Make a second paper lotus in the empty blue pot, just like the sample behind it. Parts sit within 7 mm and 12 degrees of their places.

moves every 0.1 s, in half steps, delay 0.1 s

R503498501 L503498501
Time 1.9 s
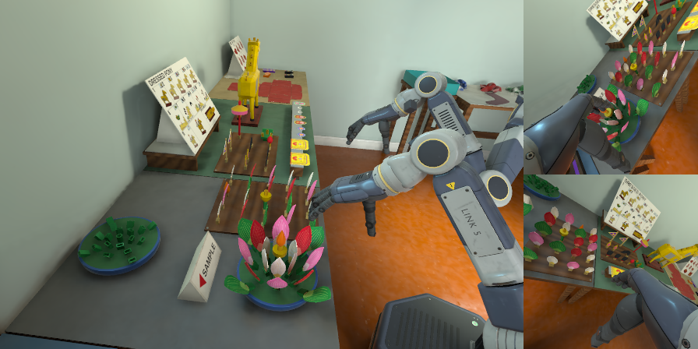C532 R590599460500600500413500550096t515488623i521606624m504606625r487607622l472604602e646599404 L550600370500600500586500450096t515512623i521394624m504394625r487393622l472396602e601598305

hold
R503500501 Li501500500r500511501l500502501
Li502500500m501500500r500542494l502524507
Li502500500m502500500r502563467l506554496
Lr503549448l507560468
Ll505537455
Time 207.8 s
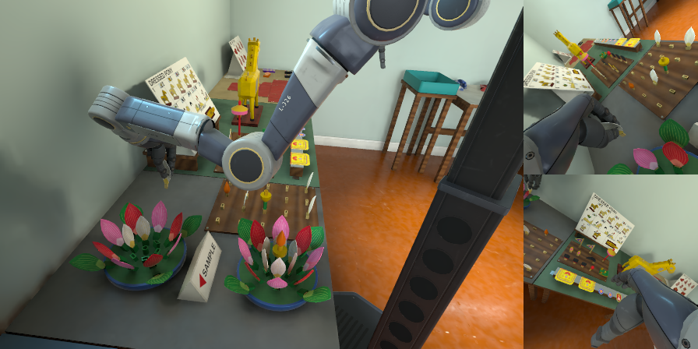C532 R597550528500600500405500532096t515488623i521606624m504606625r487607622l472604602e560481492 L443605410499600500457500410000t515461625i524448626m506445625r490459562l478461557e500562363

L501560411496538500500
L499568430496530502500
L501568459498518501500
L502558483
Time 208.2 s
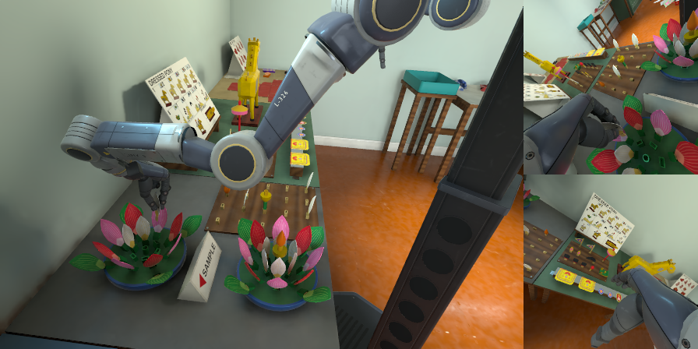C532 R597550528500600500405500532096t515488623i521606624m504606625r487607622l472604602e560481492 L443620392498600499435498424000t515461625i524448626m506445625r490459562l478461557e496559360

L503538496498502501500
L502518499
hold
L502500499
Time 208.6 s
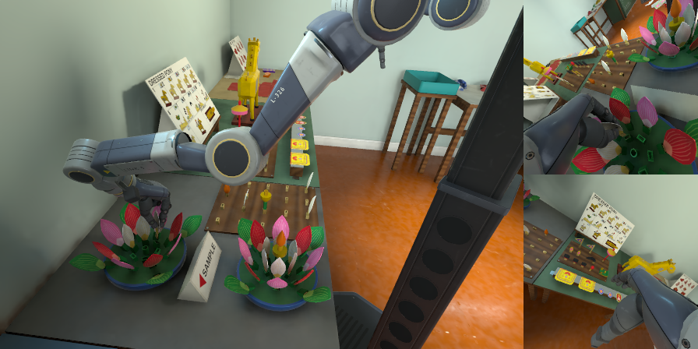C532 R597550528500600500405500532096t515488623i521606624m504606625r487607622l472604602e560481492 L443626391498600498434498425000t515461625i524448626m506445625r490459562l478461557e495559361

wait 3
L503498501
hold
L504498503
L504498503
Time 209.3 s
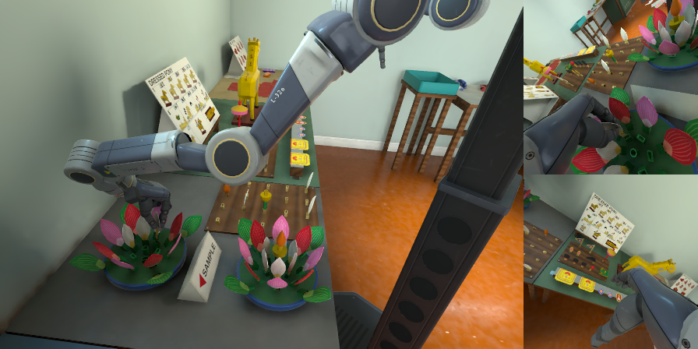C532 R597550528500600500405500532096t515488623i521606624m504606625r487607622l472604602e560481492 L443626392498600498434497425000t515461625i524448626m506445625r490459562l478461557e496559361

hold
hold
L502500499500494500500
L502500499500488500500
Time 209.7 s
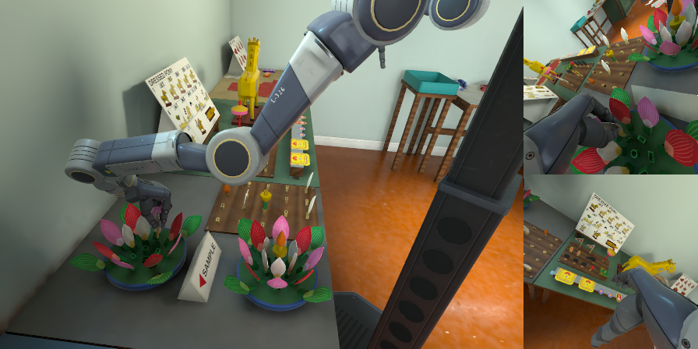C532 R597550528500600500405500532096t515488623i521606624m504606625r487607622l472604602e560481492 L443626392498600498436497424000t515461625i524448626m506445625r490459562l478461557e496559361

L502500499499484498500
L502502499499484498500
L502504499499484498500
L502502499498486501500
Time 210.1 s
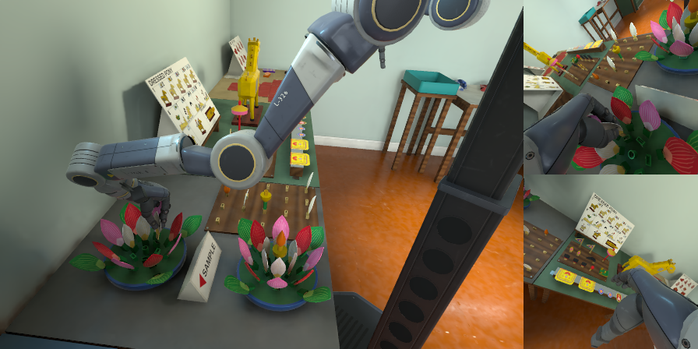C532 R597550528500600500405500532096t515488623i521606624m504606625r487607622l472604602e560481492 L443627392500600497446497416000t515461625i524448626m506445625r490459562l478461557e498560360

L502504499498492501500
L502506499
L499508498
L498510496
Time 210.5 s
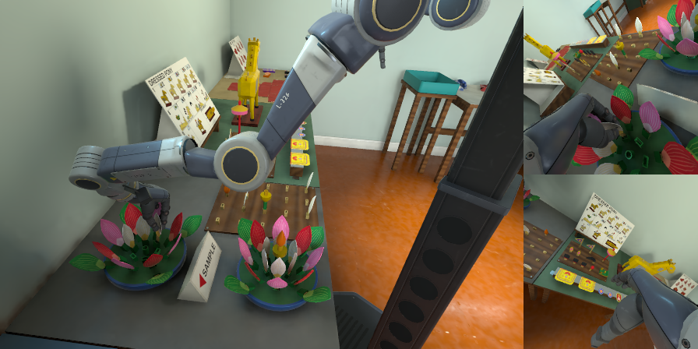C532 R597550528500600500405500532096t515488623i521606624m504606625r487607622l472604602e560481492 L442629392500600496448497414000t515461625i524448626m506445625r490459562l478461557e498561360

L501512497
L501512497
L501512497
L502510499
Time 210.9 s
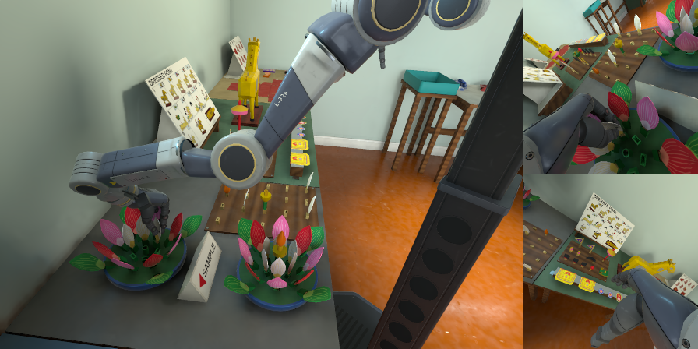C532 R597550528500600500405500532096t515488623i521606624m504606625r487607622l472604602e560481492 L442632391500600497448497414000t515461625i524448626m506445625r490459562l478461557e497560361

hold
hold
hold
hold
hold
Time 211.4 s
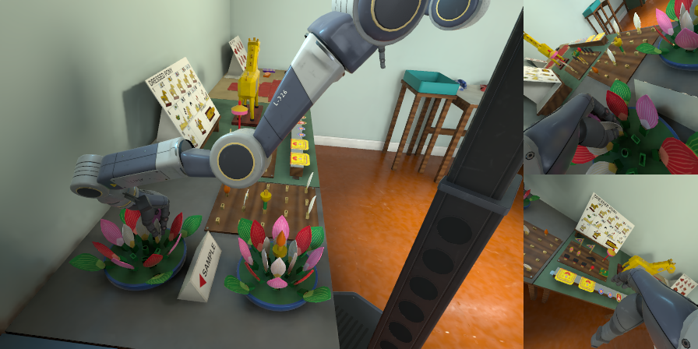C532 R597550528500600500405500532096t515488623i521606624m504606625r487607622l472604602e560481492 L442632391500600497448497415000t515461625i524448626m506445625r490459562l478461557e497560361

L502500499
hold
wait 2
Lt501498499i500501499
Lt500501500i500501500m500501500
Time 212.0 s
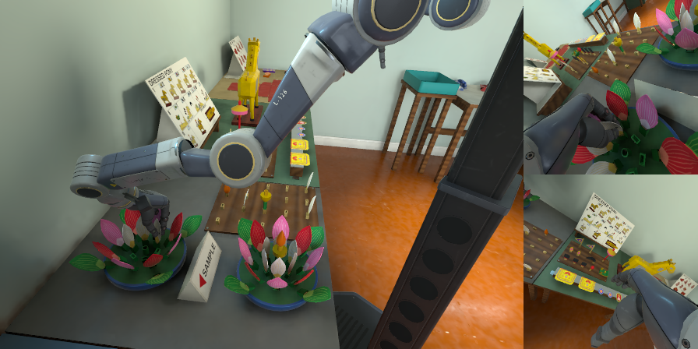C532 R597550528500600500405500532096t515488623i521606624m504606625r487607622l472604602e560481492 L442632391500600497448497415000t515461625i524448626m506445625r490459562l478461557e497560361

Lt500502500i500498500m500498500
Lt500503500i500497500m500496500
Lt500503500i499495500m500495500
L502498499t500507499i501488499m500492500r500500501l500500501
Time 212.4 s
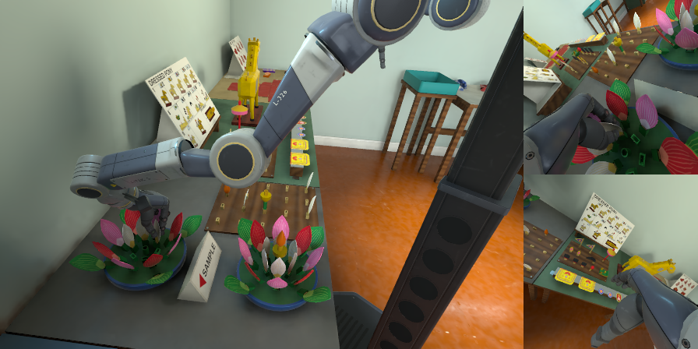C532 R597550528500600500405500532096t515488623i521606624m504606625r487607622l472604602e560481492 L442632391500600497448497415006t515465625i523447626m506441625r490459562l478461557e497560361

Lt500507500i500486500r500500502l500500502
Lt500505500i501489500m500497501
Li500496499r500500502
Li500500499l501500501
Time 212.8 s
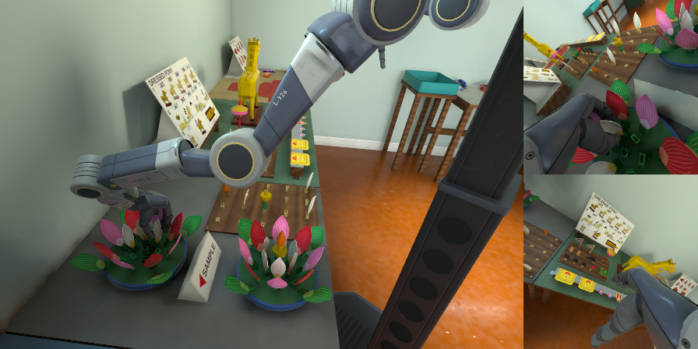C532 R597550528500600500405500532096t515488623i521606624m504606625r487607622l472604602e560481492 L442632391500600497448497415020t515471625i524436626m506436626r490459565l478461559e497560361

L502494499
L504486500t500499500m500500499r500501501
L505472502
L506454503e510506488
